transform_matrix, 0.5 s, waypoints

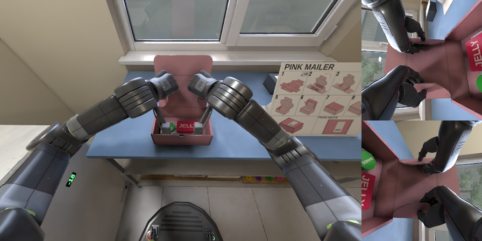R 539 -70 179, 63 -33 -70, 60 78 17, 1, tips 14 41 122, 21 56 124, 4 58 123, -13 61 121, -27 68 109. L 538 82 180, 64 34 -69, -61 78 -18, 1, tips 15 -41 121, 21 -57 123, 4 -59 124, -13 -63 121, -28 -65 109. Base. Head 2 43. Camera 149 2 492, 63 2 -78, 3 -100 0
right matrix: -0.487 0.600 0.634 0.539 0.530 0.780 -0.332 -0.070 -0.694 0.174 -0.698 0.179; gripper: 0.001; thumb: 0.014 0.041 0.122; index: 0.021 0.056 0.124; middle: 0.004 0.058 0.123; ring: -0.013 0.061 0.121; little: -0.027 0.068 0.109
left matrix: -0.478 -0.606 0.636 0.538 -0.534 0.775 0.338 0.082 -0.697 -0.178 -0.694 0.180; gripper: 0.001; thumb: 0.015 -0.041 0.121; index: 0.021 -0.057 0.123; middle: 0.004 -0.059 0.124; ring: -0.013 -0.063 0.121; little: -0.028 -0.065 0.109
base: 0.000 0.000 0.000
head: 0.028 0.746

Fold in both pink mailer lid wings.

right matrix: -0.644 0.277 0.713 0.532 0.316 0.945 -0.082 -0.085 -0.697 0.173 -0.696 0.181; gripper: 0.025; thumb: 0.015 0.024 0.123; index: 0.021 0.068 0.125; middle: 0.004 0.070 0.124; ring: -0.013 0.071 0.122; little: -0.027 0.078 0.109
left matrix: -0.652 -0.258 0.713 0.531 -0.304 0.950 0.067 0.098 -0.695 -0.173 -0.698 0.182; gripper: 0.025; thumb: 0.016 -0.025 0.123; index: 0.021 -0.068 0.124; middle: 0.004 -0.069 0.125; ring: -0.013 -0.072 0.121; little: -0.028 -0.073 0.109
